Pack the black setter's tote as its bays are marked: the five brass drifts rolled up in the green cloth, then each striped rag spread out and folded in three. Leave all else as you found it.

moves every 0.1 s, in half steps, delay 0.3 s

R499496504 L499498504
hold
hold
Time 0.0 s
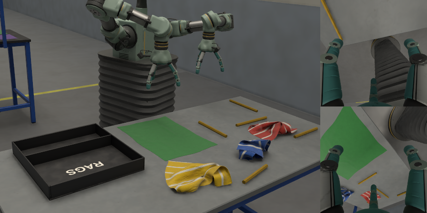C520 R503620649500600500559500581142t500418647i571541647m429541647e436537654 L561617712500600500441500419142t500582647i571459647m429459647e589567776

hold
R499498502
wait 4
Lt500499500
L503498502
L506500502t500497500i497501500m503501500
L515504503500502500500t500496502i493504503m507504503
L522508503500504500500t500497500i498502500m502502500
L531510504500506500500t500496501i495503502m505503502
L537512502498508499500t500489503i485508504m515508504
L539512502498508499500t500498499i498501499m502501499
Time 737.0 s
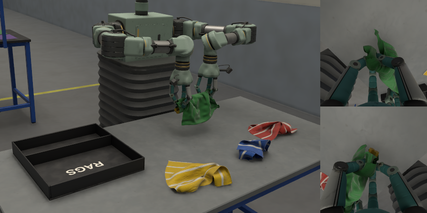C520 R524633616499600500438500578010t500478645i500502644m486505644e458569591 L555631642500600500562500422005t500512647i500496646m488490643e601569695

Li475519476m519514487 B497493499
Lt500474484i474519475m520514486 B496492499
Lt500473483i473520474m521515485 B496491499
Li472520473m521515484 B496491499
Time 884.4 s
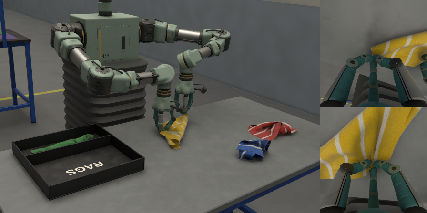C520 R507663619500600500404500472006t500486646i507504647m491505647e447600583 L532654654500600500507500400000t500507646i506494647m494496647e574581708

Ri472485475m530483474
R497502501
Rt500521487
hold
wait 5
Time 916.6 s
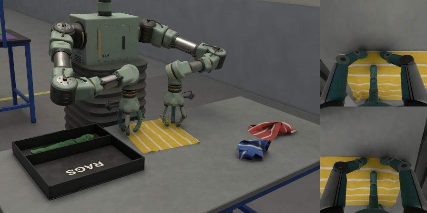C520 R472663614501600500507500600033t500476647i521512647m478513647e416607572 L519663638500600500584500446033t500524647i521488647m478487646e567598689

Rt500505500i496498500m505497500 Lt500495500i496502500m504503500
Rt500505500i496498500m505497500 Lt500495500i496502500m504503500
Rt500505500i496498500m506497499 Lt500496500i496502500m505503500
Rt500505500i496498500m501499499 Lt500496500i496502500m501501500
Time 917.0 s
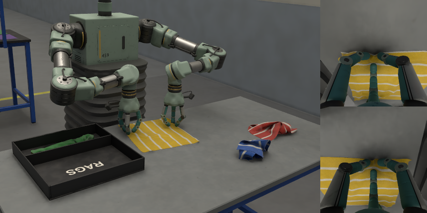C520 R472663614501600500507500600020t500484647i516509646m483510647e416607572 L519663638500600500584500446022t500518646i516491646m482489647e567598689

Rt500505500i496498500 Lt500496500i496502500
Rt500505500i496498500 Lt500495500i496502500
Rt500505500i496497500 Lt500495500i496502500
Rt500505500i496497500 Lt500495500i496502500
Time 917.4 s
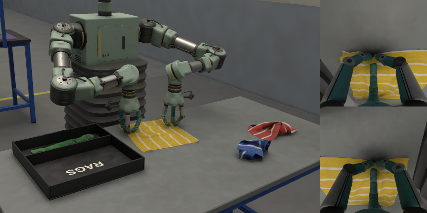C520 R472663614501600500507500600011t500490647i512507646m485509647e416607572 L519663638500600500584500446014t500513646i511494646m483490647e567598689

R498502503t500501499i499498499m501500500 L498502503t500495500i496502500
Rt500511494i487491492m513493494 L498502503t500500499i498502500
Rt500520487i476485482m524486485 Lt500490494i488508492m513508493
Rt500526482i470481474m529483478 Lt500480488i477514482m525514485
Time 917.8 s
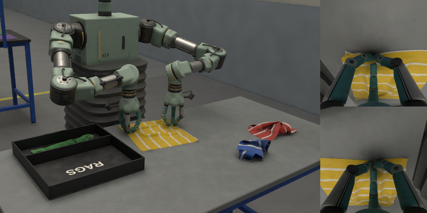C520 R472663614501600500507500600008t500493648i509507647m485508646e416607572 L519663638500600500584500446009t500508647i508495647m483490647e567598689

Lt500473483i470518473m531518477
Rm525485480 Lm526515480
R497502501i471481475 L498502503t500475483
hold
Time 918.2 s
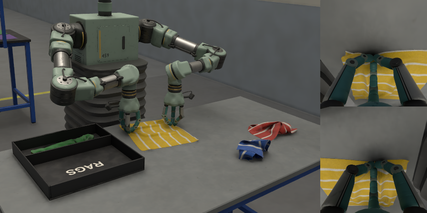C520 R472663614501600500507500600002t500495646i508507646m491505644e416607572 L519663638500600500584500446003t500507646i507494646m490494644e567598689

R497504501 L498504503
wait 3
L498502503m525515481
R496502502
L501504503
hold
R494504501
L499502504
hold
R496502499 L502502504
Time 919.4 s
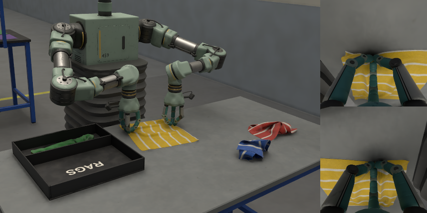C520 R472663614501600500507500600001t500495646i507507646m491506644e415607572 L519663638500600500584500446002t500506646i506494646m490493644e567598690

L502504504
R493504500
hold
Rt500524484 L502502504
hold
